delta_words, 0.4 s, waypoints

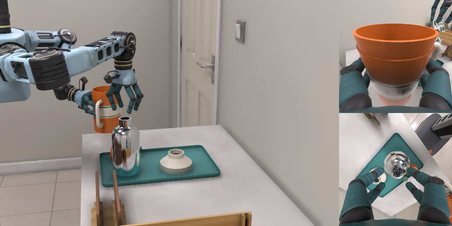R -152 409 1311, 0 100 0, -85 0 53, 47, tips 19 -31 131, 19 32 131, -19 31 131, -19 -31 131. L -265 488 1574, 89 20 -41, -42 0 -91, 105, tips 19 60 131, 19 -61 131, -19 -60 131, -19 60 132. Base. Camera 663, 0 31 95, 100 0 0

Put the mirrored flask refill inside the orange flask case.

R down 3 tipaway 0 open 1t500500500i500500500m500500500r500500500 L left 2 down 65 near 1 cw 4 close 15t500469503i500549500m500549500r500452500 B500500500
